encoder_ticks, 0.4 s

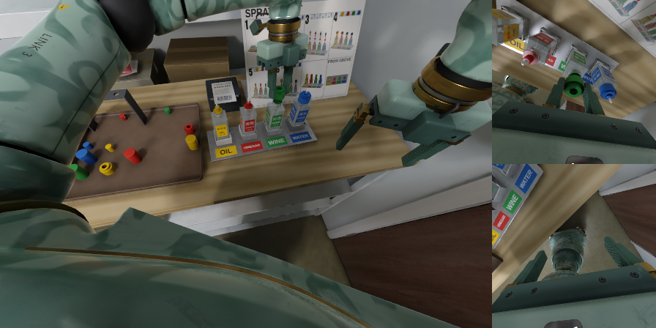R joints 120 43 -95 122 -107 109 -137, 398 -157 201, -1 0 -100, 0 -100 0, 110. L joints 108 14 -95 65 145 -108 132, 566 57 164, -13 -13 -98, 73 -69 0, 35. Torso joints 279. Base. Head 18 60. Camera 154 20 457, 48 15 -87, 31 -95 0
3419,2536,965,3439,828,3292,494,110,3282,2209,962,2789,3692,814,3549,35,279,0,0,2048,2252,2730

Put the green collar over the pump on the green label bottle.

3419,2536,965,3439,828,3292,494,110,3255,2212,960,2797,3657,843,3535,0,279,0,0,2048,2252,2730
